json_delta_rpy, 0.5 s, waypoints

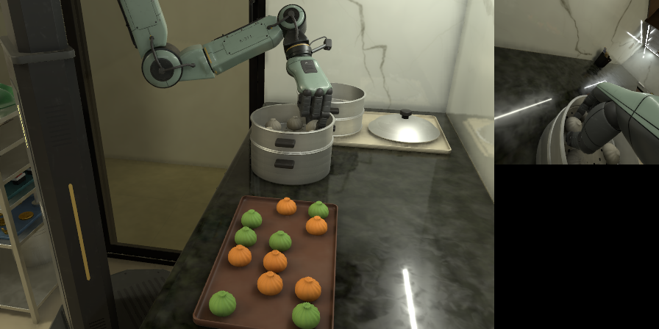R 447 -302 927, -1 -2 -100, -25 -97 2, 16, tips 20 32 148, 20 81 150, 8 54 78, -14 51 69. Base. Camera -247 -1131 1336, 46 77 -44, 86 -52 0

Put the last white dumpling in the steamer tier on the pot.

{"arm": {"position": {"x": 0.0, "y": 0.0, "z": -6.7}, "rotation": {"roll": -0.1, "pitch": -0.2, "yaw": 0.0}, "grip": 0.02, "thumb": {"thumb_x": 0.0, "thumb_y": 2.0, "thumb_z": 0.0}, "index": {"index_x": 0.0, "index_y": -2.0, "index_z": 0.0}, "middle": {"middle_x": 0.0, "middle_y": 0.0, "middle_z": -0.1}, "ring": {"ring_x": 0.0, "ring_y": 0.0, "ring_z": -0.1}}, "base": {"forward": 0.0, "left": 0.0, "turn_left": -0.1}}
